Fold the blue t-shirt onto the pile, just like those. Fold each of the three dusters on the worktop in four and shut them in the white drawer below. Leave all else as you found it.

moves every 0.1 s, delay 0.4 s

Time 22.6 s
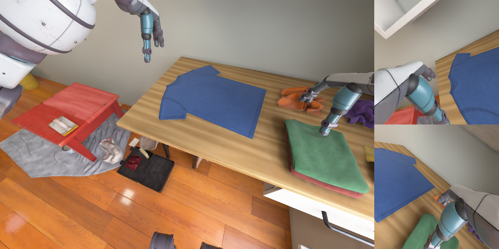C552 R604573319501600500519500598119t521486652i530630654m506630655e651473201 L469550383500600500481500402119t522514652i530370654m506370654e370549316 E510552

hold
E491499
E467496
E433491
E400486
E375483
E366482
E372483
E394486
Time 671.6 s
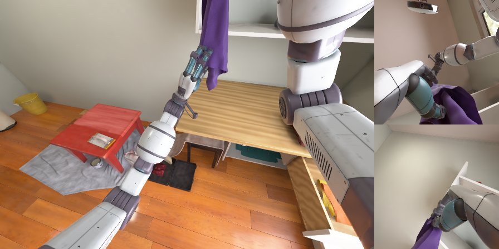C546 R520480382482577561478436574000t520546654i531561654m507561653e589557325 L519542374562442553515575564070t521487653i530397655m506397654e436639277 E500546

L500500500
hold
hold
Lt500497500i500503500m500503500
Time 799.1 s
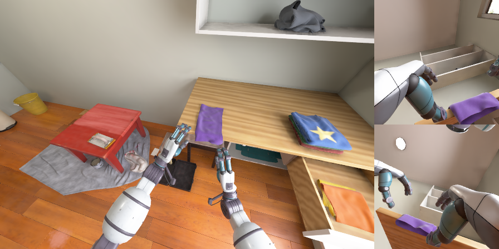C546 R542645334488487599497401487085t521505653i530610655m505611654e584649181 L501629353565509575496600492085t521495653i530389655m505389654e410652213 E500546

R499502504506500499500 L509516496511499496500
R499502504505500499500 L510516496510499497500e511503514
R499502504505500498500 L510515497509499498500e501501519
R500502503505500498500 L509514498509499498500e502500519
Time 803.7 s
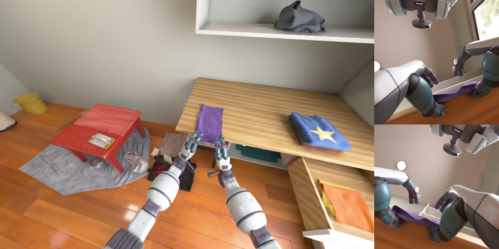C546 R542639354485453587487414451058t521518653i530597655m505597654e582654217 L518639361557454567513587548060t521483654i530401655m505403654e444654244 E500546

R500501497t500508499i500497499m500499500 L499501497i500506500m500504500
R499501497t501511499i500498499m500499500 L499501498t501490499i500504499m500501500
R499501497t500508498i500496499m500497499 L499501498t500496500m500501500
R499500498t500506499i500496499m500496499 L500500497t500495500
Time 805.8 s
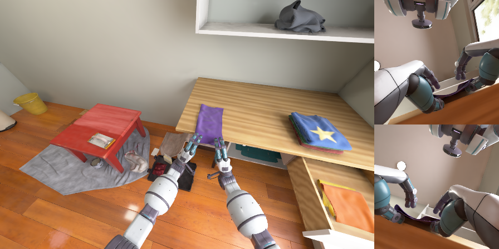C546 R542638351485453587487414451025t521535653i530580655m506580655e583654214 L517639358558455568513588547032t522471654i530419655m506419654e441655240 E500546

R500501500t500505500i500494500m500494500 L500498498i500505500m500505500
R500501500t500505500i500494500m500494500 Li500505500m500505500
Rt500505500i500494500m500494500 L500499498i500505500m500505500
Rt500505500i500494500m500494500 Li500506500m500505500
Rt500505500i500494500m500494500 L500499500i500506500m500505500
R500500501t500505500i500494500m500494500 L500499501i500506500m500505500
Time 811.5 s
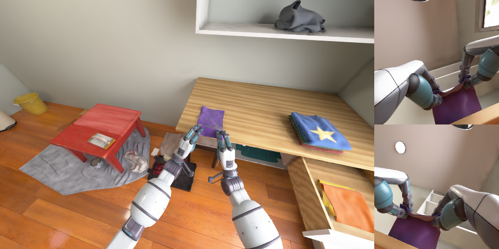C546 R541620350487482598494402481000t521547654i529564655m506560654e585652196 L517620357560481578506598519000t521459653i529441654m506440654e427656227 E500546

R502473519489498502500e487505511 L501475517489498502500i497517492
R503473520489498503500e483507515 L501474518489498502500
R503472521489498503500 L502473518489498502500
R503472522489499503500 L502473518489498503500m502507496
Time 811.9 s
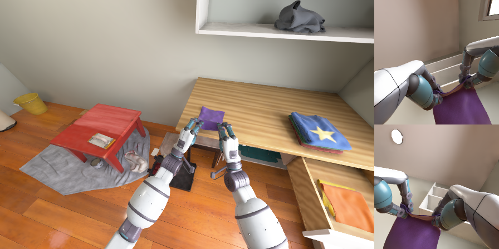C546 R541610355485496599498400496000t521547654i529564655m506560654e584652195 L517611361559495581502600505000t522459653i532441654m505441654e426656225 E500546

R502471521489499502500 L501472518489498503500
R501471519489498502500 L500471517490497502500
R501471518490497502500 L500471515490497501500
R501471517490497502500 L500471514490496501500
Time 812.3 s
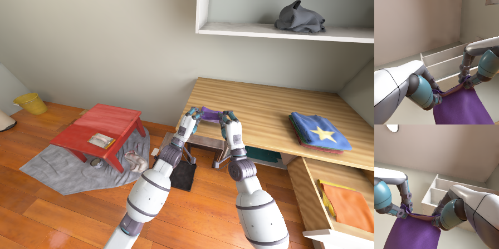C546 R542600363482511598502401511000t521547654i529564655m506560654e578655201 L518601368557510582499599489000t521458653i528440654m505442653e429656230 E500546

R500471517491496501500 L499470513490496501500e524497520
R499471516491496500500e493497542 L498471512491495501500
R499471516492496500500e510494543 L497471512491495501500
R498471515492496501500e522491544 L498472511491496501500
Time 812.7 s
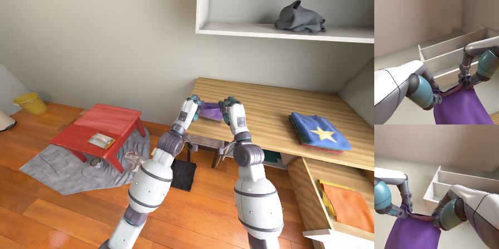C546 R543589371478525594504404526000t521547654i529564655m506560654e565657213 L518590375553523581496597475000t521458653i528440654m506442653e435655238 E500546

R498472515492496501500e528488544 L498472511492496501500e518491529
R497473515492496501500e529485544 L497472511492496501500e509488532
R496473515492496500500e531482543 L497472510492496500500e502486535
R496473514492496500500e531479543 L496473510492496500500t503473490i500517492m501506496e496484538
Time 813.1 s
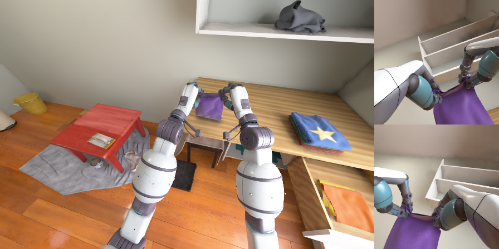C546 R542577378473536589503408538000t521547654i529564655m506560654e563656230 L517578380548535581497592462000t521458653i528440654m506442653e446654246 E500546

R497475513493496500500e523480541 L496474510493496501500t503475491i500516493m501506497e492483539
R497476512493497501500e513481539 L496474509493496501500t502479493i499513494m501505497e489480540
R496477512493497501500e507481537 L496475508493496500500t501481494i496510496m500504498e487478539
R495477512494497500500 L496476508493497500500t502480493i495511495m500504498e484476538
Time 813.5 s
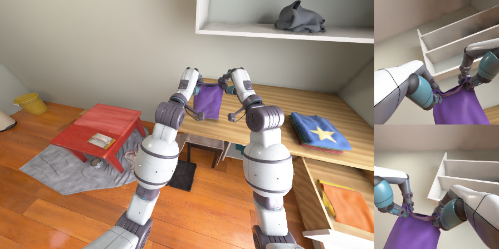C546 R541567384468546583501413549000t521547654i529564655m506560654e575650248 L516567385543544579498587451000t521458653i528440654m506442653e450649259 E500546

R495479511494497500500 L497478507494497501500t503477492i498515493m500505497e482475536
R496480509495497501500 L496479507495497501500t504474490i499517492m501506496e481474535
R497482509495497501500 L496481506495498501500t505472489i501520491m501507496e480474533
R497484508496498500500 L497484505495498500500e481475528
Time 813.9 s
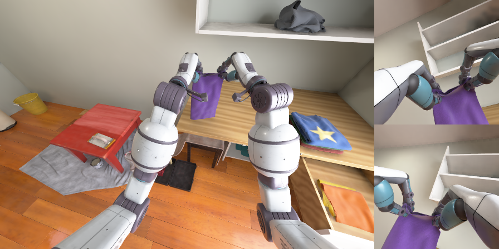C546 R539557388464553576500418557000t521547654i529564655m506560654e581642265 L514557388539552576501582443000t521457653i530440654m506442653e446641275 E500546

R498489504 L498490503e488484517
R500497501499500500500 L499496501t504475491i498517493m501506497
Lt503478492i498514493m501505497
Lt502484495i497509496m501502499
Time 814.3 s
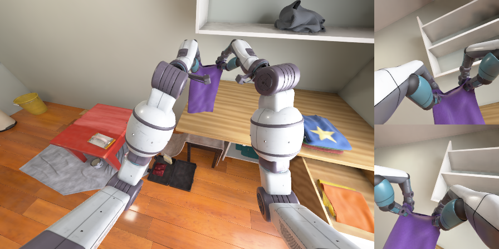C546 R537549392460559571498423563000t521547654i529564655m506560654e583635277 L512549391535558573502578437000t520457653i529440654m505442653e439631290 E500546

R500500500 Lt501487496i496507497
Lm501502499
hold
B497500496
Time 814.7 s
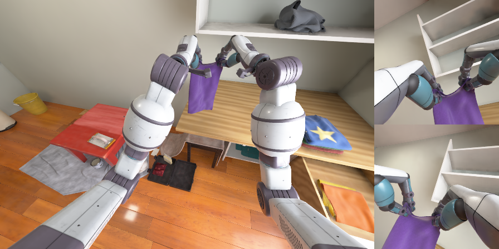C546 R537548393460560570498424564000t521547654i529564655m506560654e583632280 L512548392535560572503576436000t521457653i532440654m505442653e436627294 E500546

B487499483
B472498465
B458498449
B450498439
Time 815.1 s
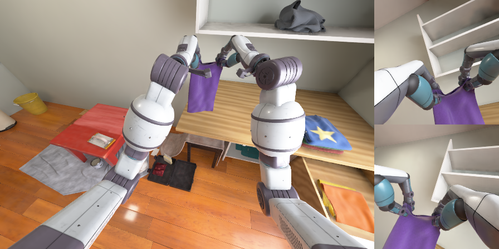C546 R537548393460560570498423564000t521547654i529564655m506560654e583632280 L512548392535560572503576436000t520457653i529439654m506442653e436627294 E500546

B450498438
B457498446
B469498462
B485499481
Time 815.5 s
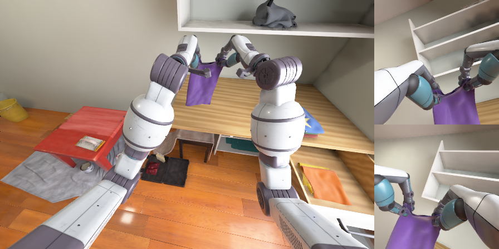C546 R537548393460560569498424565000t521547654i529564655m506560654e581632284 L512548392535560572503576435000t520457653i529439654m506442653e433627294 E500546

B498497490
B503492485
B503485471
B502478457
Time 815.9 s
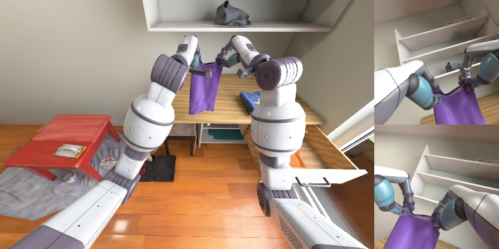C546 R537547393460559570498423564000t521547654i529564655m506560654e582632283 L512547392534559573503577436000t520457653i529439654m506442653e435627296 E500546

B502472446
B502468438
B502466432
B502464429
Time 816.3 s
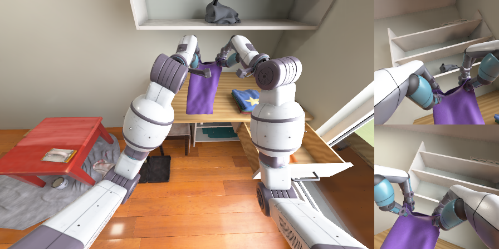C546 R537548393460560569497424565000t521547654i529564655m506560654e582632281 L512548392535560572503576435000t520457653i529439654m506442653e434627292 E500546

B502464429
B502465431
B502468436
B502472445
